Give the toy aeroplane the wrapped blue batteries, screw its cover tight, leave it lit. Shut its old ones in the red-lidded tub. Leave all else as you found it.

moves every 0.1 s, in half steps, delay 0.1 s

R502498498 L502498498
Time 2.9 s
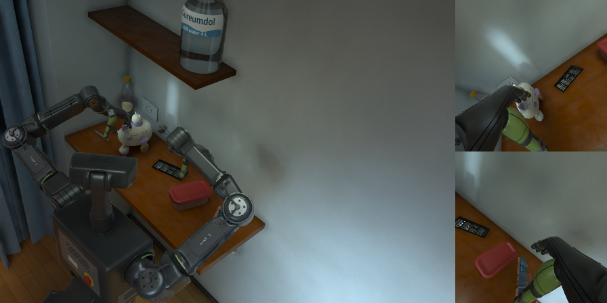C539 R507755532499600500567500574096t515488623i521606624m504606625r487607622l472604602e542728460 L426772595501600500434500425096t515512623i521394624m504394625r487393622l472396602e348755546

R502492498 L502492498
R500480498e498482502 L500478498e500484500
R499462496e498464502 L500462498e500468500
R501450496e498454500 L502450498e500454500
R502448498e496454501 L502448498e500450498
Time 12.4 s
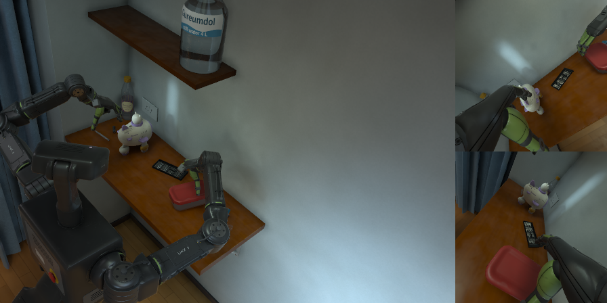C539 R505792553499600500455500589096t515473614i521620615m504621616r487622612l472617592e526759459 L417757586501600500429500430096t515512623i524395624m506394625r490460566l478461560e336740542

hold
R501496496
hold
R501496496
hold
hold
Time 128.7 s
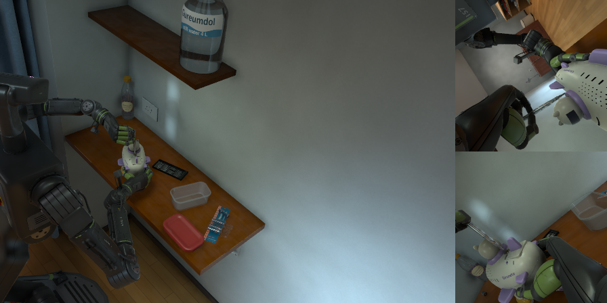C539 R448802574471521593595500530074t515503625i521593625m504590625r488585621l472604602e457803450 L448762575599516504496494600000t519462606i519445607m507454561r490456554l478457549e328766609

L497506496
L500504498
hold
hold
hold
hold
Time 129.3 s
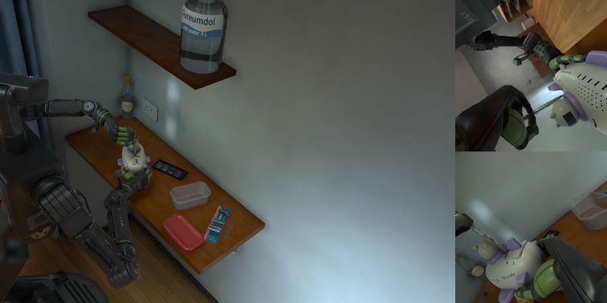C539 R448802574471521593595500530074t515503625i521593625m504590625r488585621l472604602e457803450 L447764575599516503498494600000t518463607i519446607m507454562r489456555l478458550e328767609

hold
L499498496
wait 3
L503500495501500504500
L507502495503498508500
L505506495503498506500
L501510496
L500508498500500502500t501486493i504516486m500501501l500500501
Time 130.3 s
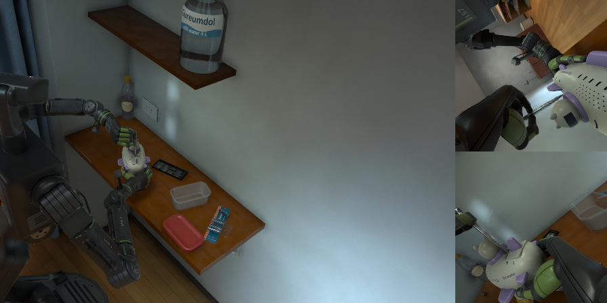C539 R448802574471521593595500530074t515503625i521593625m503590625r488585621l472604602e457803450 L449764574598520504497493600000t518463607i519446607m507454562r489456555l478458550e330766610

Lt503483491i505519484r500501500
Lt503480488i505521481
Lt504477486i506523478
Lt504475484i507525475
Lt505473482i508527472
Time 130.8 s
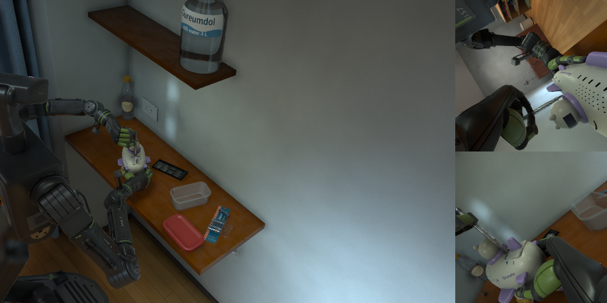C539 R448802574471521593595500530074t515503625i520593625m503590625r488585621l472604602e457803450 L449765574598520505497493600000t517462605i519445607m507455562r489457556l478458551e330766610

L498506498
hold
L500506498500490502500
L502506498500480502500
L502506500500474502500e488462512
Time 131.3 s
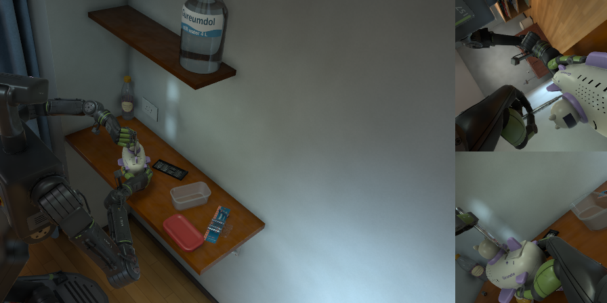C539 R448802574471521593595500530074t515503625i520593625m503590625r488585621l472604602e457803450 L449765574598521507494493600000t517460605i519444607m507455562r489457556l478458551e330765610

L500506498500474500500
L499506496500476500500
L499506496500476500500e504534489
L501508496502470502500e518582473
L502508500502460502500e532606459
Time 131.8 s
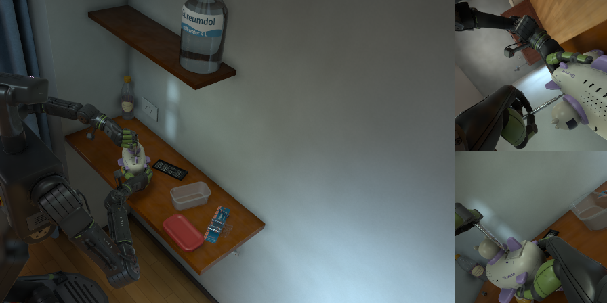C539 R448802574471521593595500530074t515503625i520593625m503590625r488585621l472604602e457803450 L449765574594520528472493596000t517460605i519444607m507455562r489457556l478458551e329761611

L502508502500452502500e543602453
L502508502500446502500e562594444
L502508502500434502500
L500506502500424500500
L500506502500420500500
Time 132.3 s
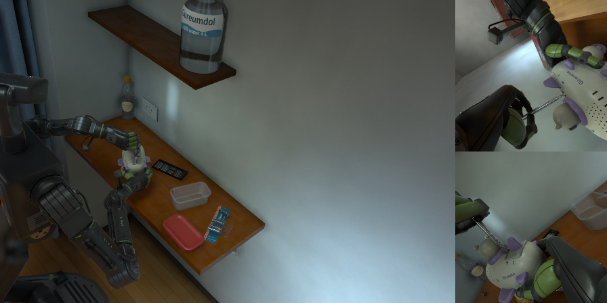C539 R448802574471521593595500530074t515503625i520593625m503590625r488585621l472604602e457803450 L450764576572520566434492574000t517460605i519444607m507455562r489457556l478458551e345786598

L498506500500420502500
L496504499500420502500
L496504499502434502500
L495504497502460502500e547506450
L494504499500482500500
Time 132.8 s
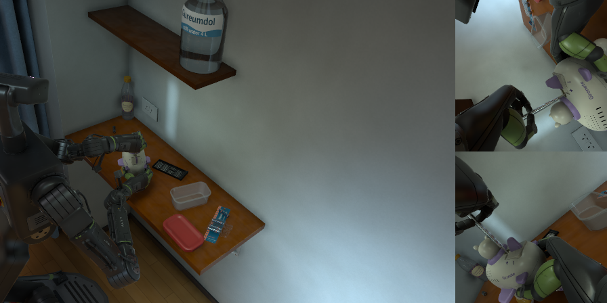C539 R448802574471520593595500530074t515503625i520593625m503590625r488585621l472604602e457803450 L448764578514520597401493515000t517460605i519444607m507455562r489457556l478458551e374793577

hold
hold
hold
Lt505475483i508528471
hold
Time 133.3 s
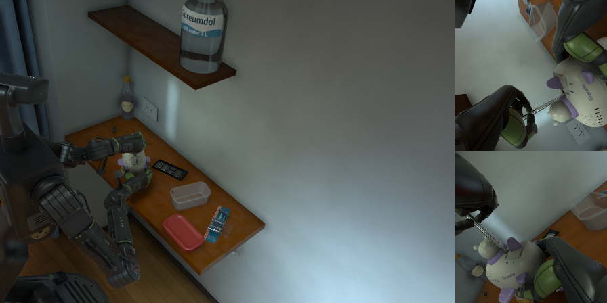C539 R448802574471521593595500530074t515503625i520593625m503590625r488585621l472604602e457803450 L448763578506520598400494508000t517460605i519444607m507455562r489457556l478458551e377794574

L498502500500502502500
L498494498500506502500
L496488499500506502500
L496486501t505477484
L498488500t504480488i507525476m500499499r500499499l500500499
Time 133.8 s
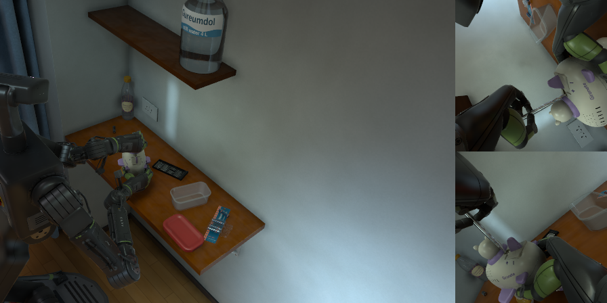C539 R448802574471521593595500530074t515503625i520593625m503590625r488585621l472604602e457803450 L448762578509520598401493511000t517460605i519444607m507455562r489457556l478458551e377794574

Lt504484491i506523479m500499498r500499498l500499498
Lt503488495i505520483
Lt502492497i504517486
Lm500500501r500500501l501501501
hold
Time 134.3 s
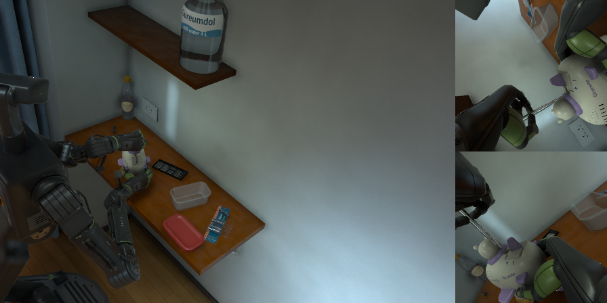C539 R448802574471521593595500530074t515503625i520593625m503590625r488585621l472604602e457803450 L448761578509520598401493511000t518462606i519445607m507454561r490456554l477457549e378793574

Lt502488495i504515487
L496500501
hold
L496498501
hold
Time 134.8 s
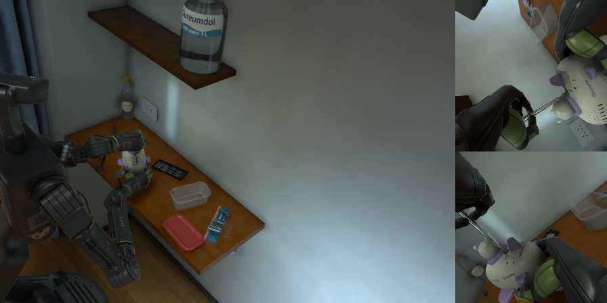C539 R448802574471521593595500530074t515503625i520593625m503590625r488585621l472604602e457803450 L448761578509520598401493511000t518464607i519446607m507454562r490456555l478458550e377793574

hold
L496498499501540494500
L493498497500580490500
L488500498499592492500t501486493i504516486m500501501
L488500500499588496500t502481489i505519482l501500501
L490498500500578498500t503478486i506522479
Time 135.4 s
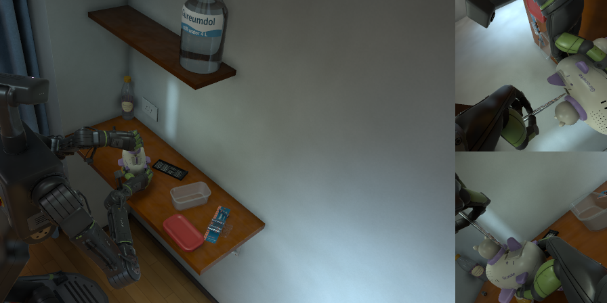C539 R448802574471521593595500530074t515503625i521593625m503590625r488585621l472604602e457803450 L448762577551518584415496553000t518463607i519446607m507454562r490456555l478458550e357794587

L492494499498564498500t504475484i507524477
L495496497498558498500t504473482i507525473e415402569
L496496499500552498500t504473482i508526472
L495494505498538498500
L496496503498528500500
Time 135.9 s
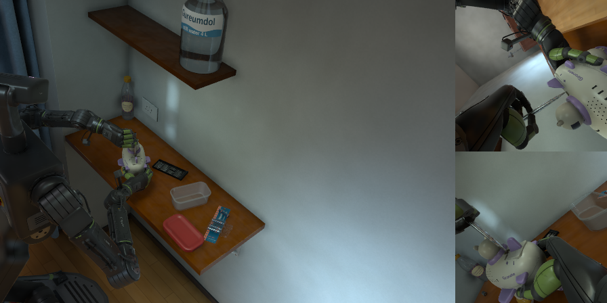C539 R448802574471521593595500530074t515503625i521593625m504590625r488585621l472604602e457803450 L448762575590518540460496591000t519461605i519445607m507455563r490456556l478458551e331773606

L498498500500524500500t503477485i507526474
L498496500500524500500t503480488i507525477m500500499
L498498500500524500500t502484491i506522480m500499498r500499499l500499499
Rt504554487 L498498498500524500500t501488494i505519484r500499498l500499498
L497498496498524500500t500491497i504516487r500500499l500500499
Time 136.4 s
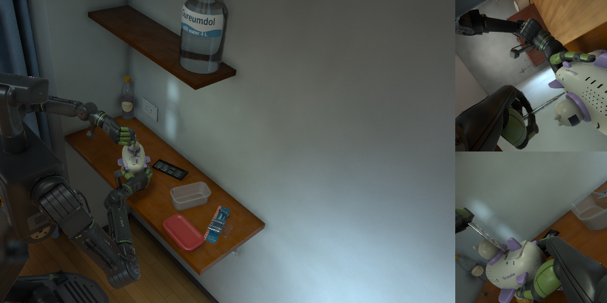C539 R448802574471521593595500530074t515503625i521593625m504590625r488585621l472604602e457803450 L448763575596518519482496598000t519461605i519445607m507455562r490456555l478458551e326759611

L497496496498524498500m500500501
L497500496500516498500
L497502496
L499502496t501488495r500500501l501500501
L499504496
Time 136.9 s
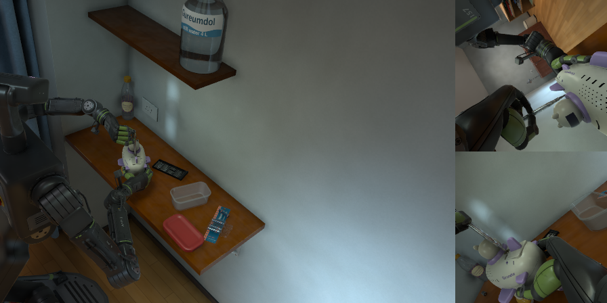C539 R448802574471521593595500530074t515503625i521593625m504590625r488585621l472604602e457803450 L448763575598518504497497600000t518463607i519446607m507454562r490456555l478458550e328765610

hold
hold
hold
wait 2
L500496498
hold
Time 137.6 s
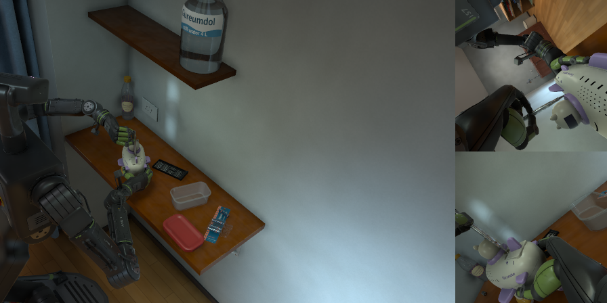C539 R448802574471521593595500530074t515503625i521593625m504590625r488585621l472604602e457803450 L448764574598518504497497600000t518463607i519446607m507454562r490456556l478458550e328766609

hold
hold
L503496495503500504500
L505494495503500510500
L504496497503500508500
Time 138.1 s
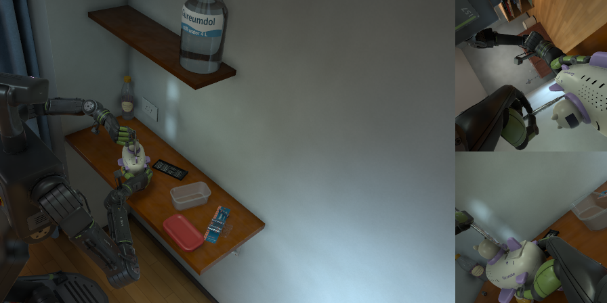C539 R448802574471521593595500530074t515503625i521593625m504590625r488585621l472604602e457803450 L448763574598520504497496600000t518463607i519446607m507454562r490456556l478458550e329765610

L500500498
hold
hold
L500500498
hold
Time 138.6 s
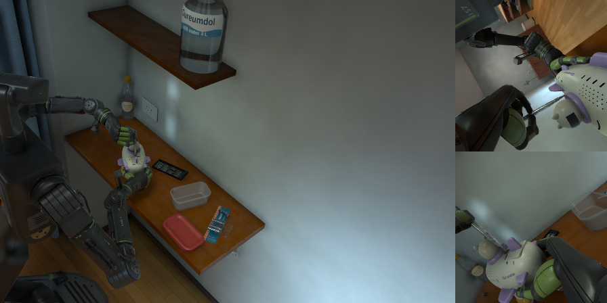C539 R448802574471521593595500530074t515503625i521593625m504590625r488585621l472604602e457803450 L448764574597522504497495600000t518463607i519446607m507454562r490456556l478458550e330763611

hold
hold
L498494498
L498492498
L498496498t501488494i504515488
L498500498
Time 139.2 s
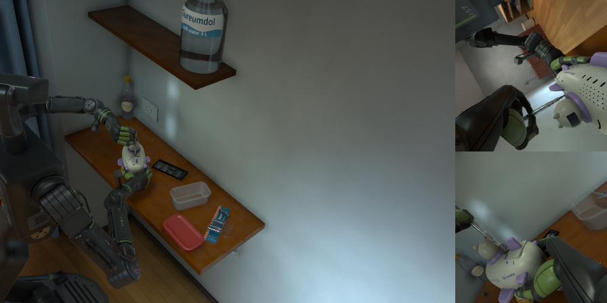C539 R448802574471521593595500530074t515503625i521593625m504590625r488585621l472604602e457803450 L448763574597522504497495600000t518463607i519446607m507454562r490456556l478458550e330763611

hold
hold
L500508498500498500500
L502518498500496500500
L502514498500490502500
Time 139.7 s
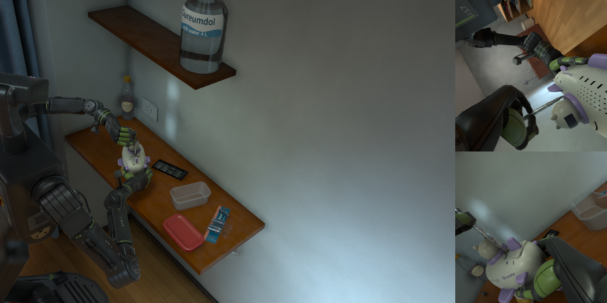C539 R448802574471521593595500530074t515503625i521593625m504590625r488585621l472604602e457803450 L448765574597522505496495600000t518463606i519445607m507454562r490456556l478458550e329763610

L502510500501482504500t502484492i504518486e493474507
L502508500500478502500t503481489i505520483e492458511
L500508500500478500500t504478487i506522480
L498508498500478502500t505476485i506524477
L499506496500478502500t506474483i507526474
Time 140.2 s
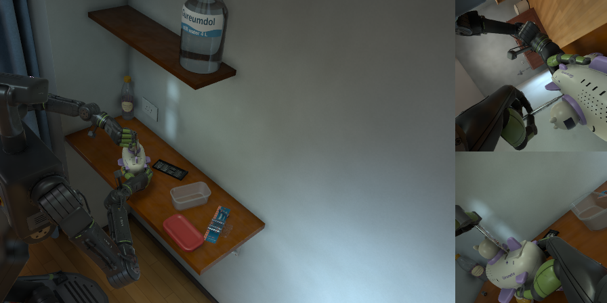C539 R448802574471521593595500530073t515503625i521593625m503590625r488585621l472604602e457803450 L449765575595522521479495598000t516462605i519445607m507454562r490456556l478458550e328756612

L499506496500478502500t506473481i508527472
L500506498500478500500e511562482
L502508498500472502500e522590470
L502508498500456502500e545618451
L502508500500442502500e567620437
